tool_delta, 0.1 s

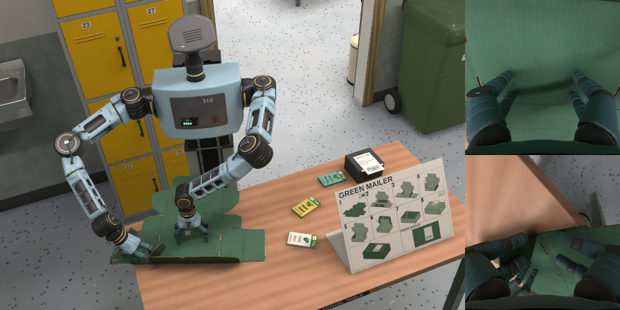R -427 1398 1061, 47 88 -2, -78 43 46, 36, tips 19 -26 110, 19 26 110, -19 26 110, -19 -26 110. L -264 1407 1161, 0 100 0, -100 0 -2, 90, tips 18 53 131, 19 -53 131, -19 -53 131, -19 53 131. Base. Camera 2223, -5 65 75, 100 8 0

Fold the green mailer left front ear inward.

R490477515500500500501t500500500i500501500m500501500r500499500 L503499514500500500496t500499500i500503501m500510502r500496501 B500500500
